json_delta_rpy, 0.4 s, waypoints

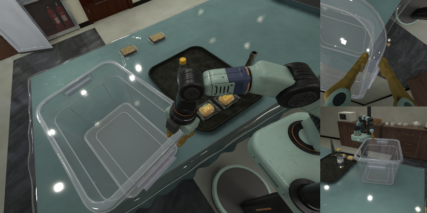R 223 382 285, 1 22 -98, -93 -36 -9, 28. Camera 21 449 756, 58 -11 -81, -38 -91 -14

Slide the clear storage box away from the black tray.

{"arm": {"position": {"x": 0.6, "y": 0.7, "z": 1.8}, "rotation": {"roll": 0.7, "pitch": -1.1, "yaw": 0.0}, "grip": 0.50}}
